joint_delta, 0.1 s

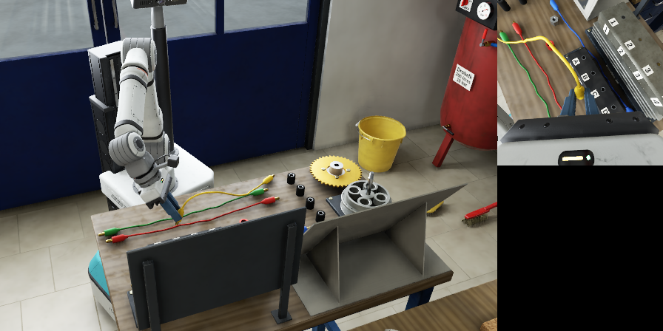R joints 38 8 101 34 67 -97, 510 -210 108, 41 32 -85, 71 -70 7, 15. Torso joints 301. Base. Camera 1393 -790 1030, -59 55 -59, 67 74 3

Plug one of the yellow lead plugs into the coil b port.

R510534488600497474485 B500500500
